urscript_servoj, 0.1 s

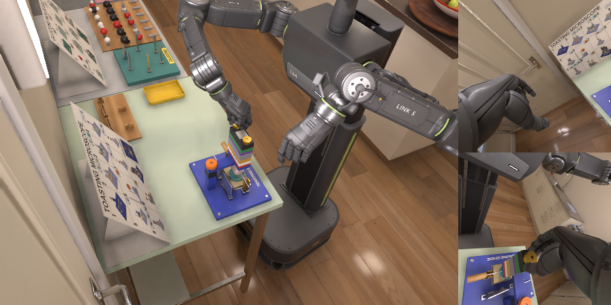R joints 103 28 -97 100 133 -68 -63, 407 8 250, 0 0 -100, -60 80 0, 21, tips 13 22 105, 20 55 106, 5 56 106, -9 34 56, -18 33 50. L joints 143 66 -110 112 95 -81 43, 471 280 420, 0 0 -100, -100 4 0, 33, tips 13 -8 105, 12 -70 105, 5 -37 62, -9 -34 56, -18 -32 50. Torso joints 739. Base. Camera 926 606 1046, -41 -50 -76, -81 58 6
servoj([1.7891, 0.4905, -1.6938, 1.7383, 2.3253, -1.1818, -1.1076]) # right
rq_move(190) # right
set_thumb([0.013, 0.022, 0.105]) # right
set_index([0.020, 0.055, 0.106]) # right
set_middle([0.005, 0.056, 0.106]) # right
set_ring([-0.009, 0.034, 0.056]) # right
set_little([-0.018, 0.033, 0.050]) # right
servoj([2.4879, 1.1501, -1.9229, 1.9574, 1.6526, -1.4161, 0.7487]) # left
rq_move(151) # left
set_thumb([0.013, -0.008, 0.105]) # left
set_index([0.012, -0.070, 0.105]) # left
set_middle([0.005, -0.037, 0.062]) # left
set_ring([-0.009, -0.034, 0.056]) # left
set_little([-0.018, -0.032, 0.050]) # left
set_torso([0.739])
set_base([0.000, 0.000, 0.0000])

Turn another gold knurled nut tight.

servoj([1.7952, 0.5044, -1.7013, 1.7571, 2.3155, -1.1530, -1.0676]) # right
rq_move(241) # right
set_thumb([0.014, 0.035, 0.101]) # right
set_index([0.019, 0.048, 0.103]) # right
set_middle([0.005, 0.051, 0.103]) # right
set_ring([-0.009, 0.034, 0.054]) # right
set_little([-0.017, 0.033, 0.048]) # right
servoj([2.4874, 1.1493, -1.9231, 1.9566, 1.6525, -1.4156, 0.7487]) # left
rq_move(152) # left
set_thumb([0.013, -0.008, 0.104]) # left
set_little([-0.017, -0.032, 0.049]) # left
